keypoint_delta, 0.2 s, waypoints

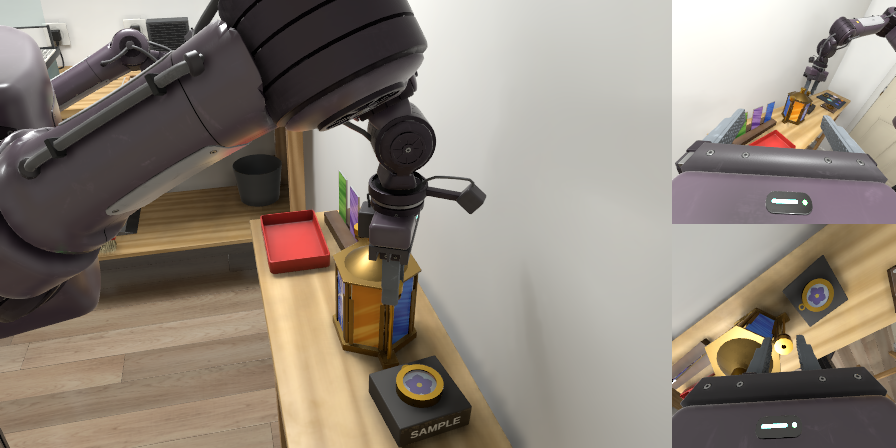R 71 446 580, 0 100 0, -25 0 -97, 35. L -182 343 976, 77 14 -62, -60 -17 -78, 110. Base. Camera 1449, 0 52 85, 100 1 0

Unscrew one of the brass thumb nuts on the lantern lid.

R500500500515501494485501507 L500500500 B500500500
